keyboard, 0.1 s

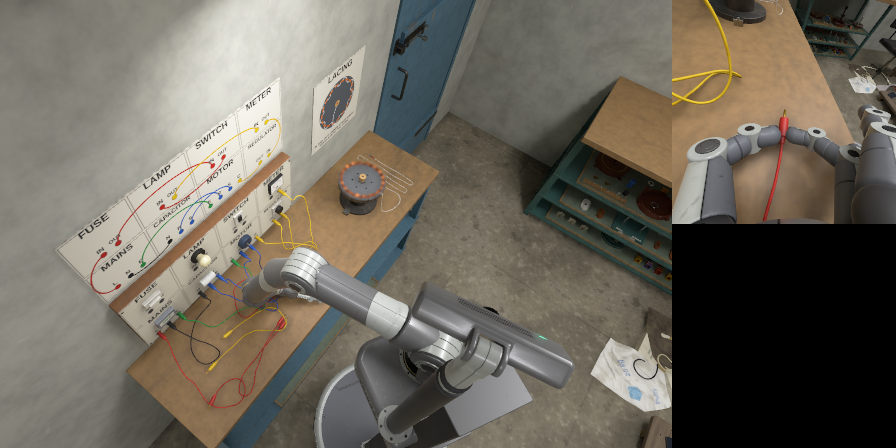R 18 1536 724, 66 57 49, 67 -15 -73, 5, tips 0 -16 158, 30 103 172, 0 12 161, -30 104 172. Base. Camera 2381, 6 85 53, 100 -7 0

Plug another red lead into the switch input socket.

> d1 r1 w1 x5
